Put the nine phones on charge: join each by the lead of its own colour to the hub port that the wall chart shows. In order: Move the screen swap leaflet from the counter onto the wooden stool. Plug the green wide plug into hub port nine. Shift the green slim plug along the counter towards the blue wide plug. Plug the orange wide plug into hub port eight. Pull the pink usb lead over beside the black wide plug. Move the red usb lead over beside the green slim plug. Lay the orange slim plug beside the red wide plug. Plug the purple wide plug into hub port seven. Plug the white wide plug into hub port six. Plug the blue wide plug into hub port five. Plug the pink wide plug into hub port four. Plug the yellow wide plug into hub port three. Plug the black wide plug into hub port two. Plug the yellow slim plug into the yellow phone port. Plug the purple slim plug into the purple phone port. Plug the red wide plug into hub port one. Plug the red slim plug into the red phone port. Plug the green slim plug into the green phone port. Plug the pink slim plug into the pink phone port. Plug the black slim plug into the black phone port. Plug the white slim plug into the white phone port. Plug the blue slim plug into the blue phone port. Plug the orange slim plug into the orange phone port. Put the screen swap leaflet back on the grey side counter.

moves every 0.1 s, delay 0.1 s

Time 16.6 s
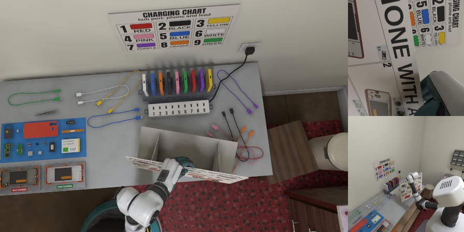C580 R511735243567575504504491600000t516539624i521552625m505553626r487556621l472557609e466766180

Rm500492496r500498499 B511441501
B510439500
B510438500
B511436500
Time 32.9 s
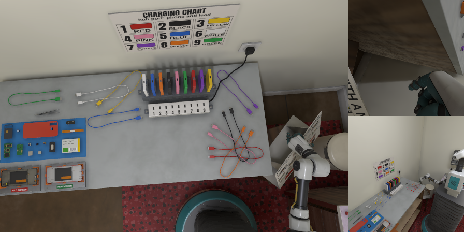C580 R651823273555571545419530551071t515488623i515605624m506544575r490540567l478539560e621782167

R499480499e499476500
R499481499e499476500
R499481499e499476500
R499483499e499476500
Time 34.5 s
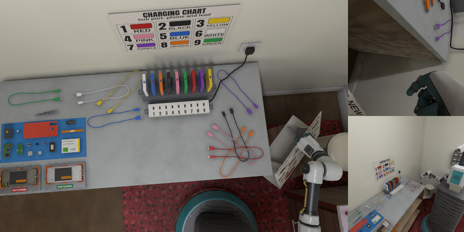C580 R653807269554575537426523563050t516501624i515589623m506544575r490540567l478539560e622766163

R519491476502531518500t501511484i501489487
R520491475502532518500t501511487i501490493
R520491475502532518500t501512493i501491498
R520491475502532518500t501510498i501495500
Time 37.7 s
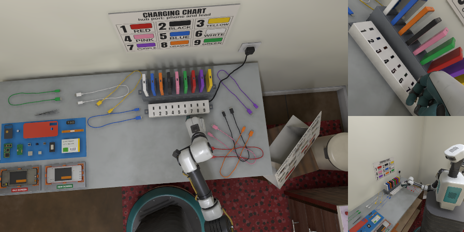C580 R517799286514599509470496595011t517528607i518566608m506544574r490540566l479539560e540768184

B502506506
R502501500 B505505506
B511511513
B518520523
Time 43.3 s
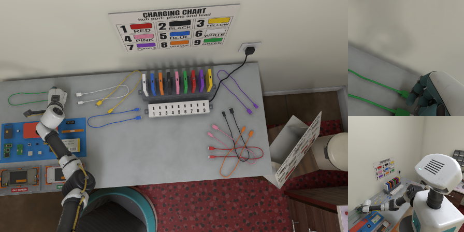C580 R356815326471596508500492600011t517528607i518566608m506544574r490540567l479539560e408757228

R499516504
R498512501
R499509500
hold
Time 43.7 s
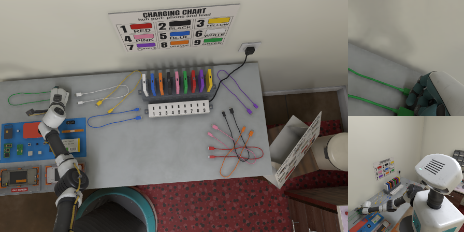C580 R355819328471595509501491600011t517529605i518566608m506544574r490540567l479539560e404756229

Rt500504502i500495500
hold
R502508499499501500500i501495500
R502509498i501495500
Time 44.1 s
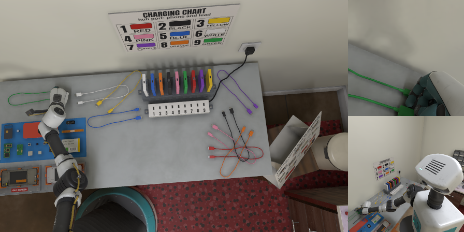C580 R355819328471595509501490600006t517532606i518563608m506544574r490540567l479539560e403755229

Rt500500501i500499500
Rt501501499i501496498m500500499r500500499l500500499
Rt501505497i501492495m500500497r500500497l500500497
Rt502509495i502489494l501500497
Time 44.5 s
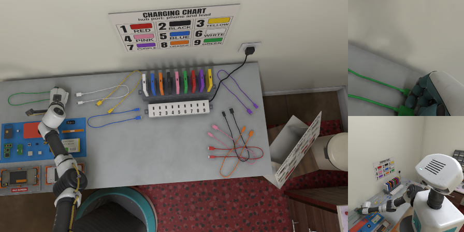C580 R355819328471595510501490600004t517533605i519560607m506544574r490540566l479539559e403755229

Rm500500497r500500497
Rt501511495i502488495m500500497r500500497l501501498
Rm500500497r500500497l500500498
Rm500500497r500500497l500500498
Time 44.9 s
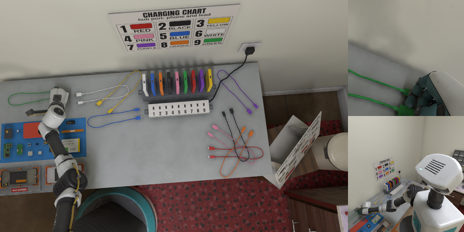C580 R354819328471595510501490599004t518533605i519560607m507544570r490540562l479540556e403755229

Rm500500497r500500497l500500498
hold
Rm500500497r500501497l500501498
hold
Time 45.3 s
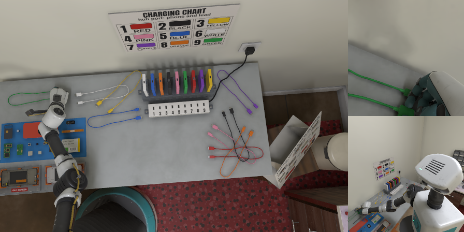C580 R354819328471595510501490599004t518533605i518560608m507544566r491540559l479540554e403755229

hold
Rm500501498r499501499l500501498
hold
hold
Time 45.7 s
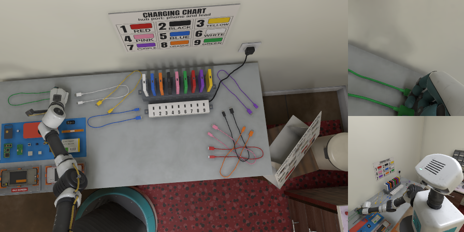C580 R354819328471595510501490599004t518533605i518560608m507544564r490541557l478541552e403755229

Rr500502499
hold
hold
hold
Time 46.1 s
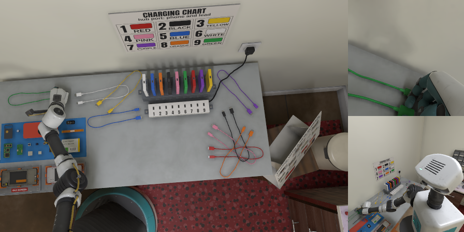C580 R354819328471595510501490599004t518533605i518560608m507545563r490543556l478542551e403755229

hold
hold
hold
hold
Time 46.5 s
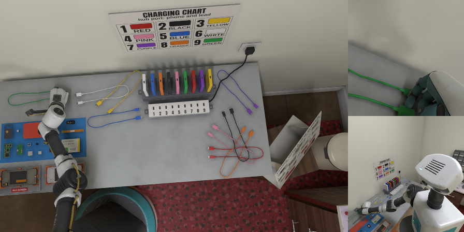C580 R354819328471595510501490599004t518533605i518560608m507545563r490543556l478542551e403755229

hold
hold
hold
hold
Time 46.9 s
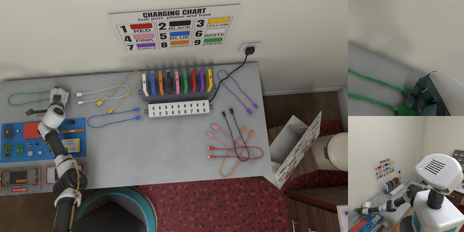C580 R354819328471595510501490600004t518533605i518560608m507545563r490543556l478542551e403755229

hold
hold
hold
hold
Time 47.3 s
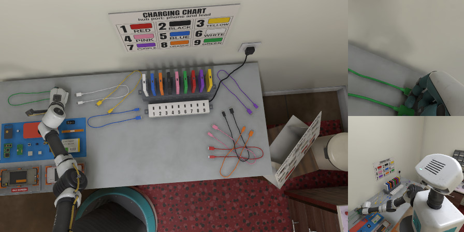C580 R354819328471595510501490600004t518533605i518560608m507545563r490543556l478542551e402755229

hold
hold
hold
hold
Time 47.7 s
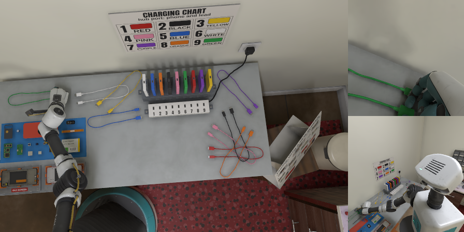C580 R354819328471595510501490600004t518533605i518560608m507545563r490543556l478542551e402755229

hold
hold
R503502499498500500500
R502494499497499500500
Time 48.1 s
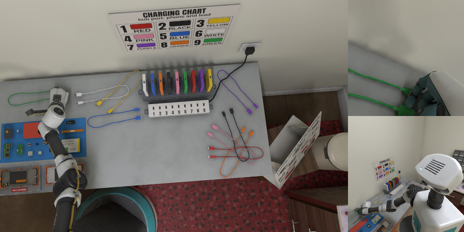C580 R354819328471595509501491600004t518533605i518561608m507545563r490543556l478542551e402755229

R501482499498498501500
R498469500499497502500t500507497i501492496
R497463499499497503500t500504498i501495497
R495458500500496504500
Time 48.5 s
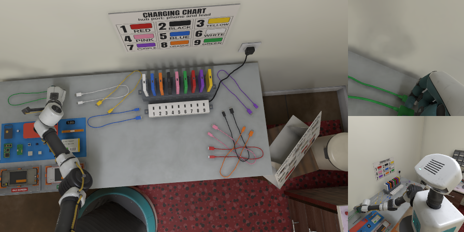C580 R353810327469595506499493600004t518533606i518560608m507545563r490543556l478542551e407756229

R494456500500496504500
R494454500499496504500
R493451500499496504500
R491447500499495504500
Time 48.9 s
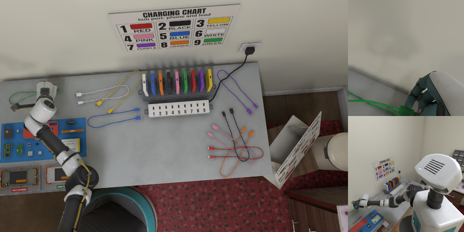C580 R350790327464593504494493600004t518533606i518560608m507545563r490543556l478542551e414754232

R490443500499495504500
R490443500499495505500
R490443499499495505500
R490443499499495504500
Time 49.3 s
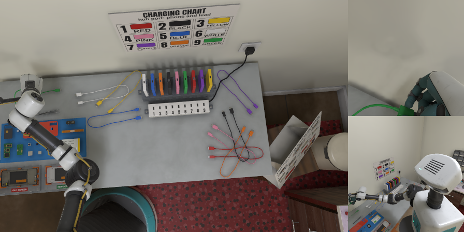C580 R345766327458591501487493599004t518533606i518560608m507545563r490543556l478542551e416749238

R490442500499495504500
R490443500499495505500
R491443499499495505500
R492442498499495506500
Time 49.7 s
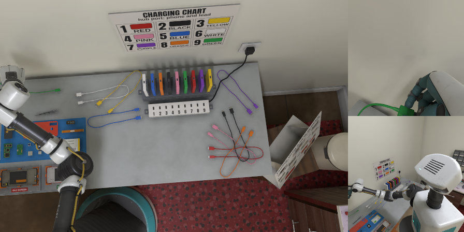C580 R339738326452588496480493598004t518533606i518560608m507545563r490543556l478542551e411738246

R492443497498494507500
R492443496498494507500
R493443496498494506500
R493444496498494507500
